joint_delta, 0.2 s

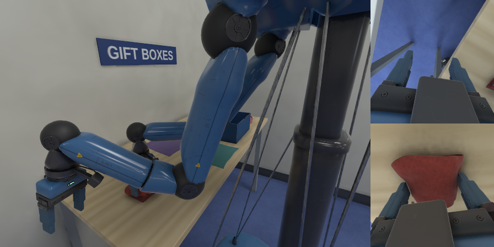R joints -54 34 63 0 -97 48, 407 229 32, 0 0 -100, 11 -99 0, 94. L joints 41 10 114 -1 -113 -25, 402 497 113, 14 14 -98, 28 -96 -10, 70. Torso joints 672. Base. Camera -75 598 471, 56 -77 -31, -82 -58 -4

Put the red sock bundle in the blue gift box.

R500500483500518500500 B500500500
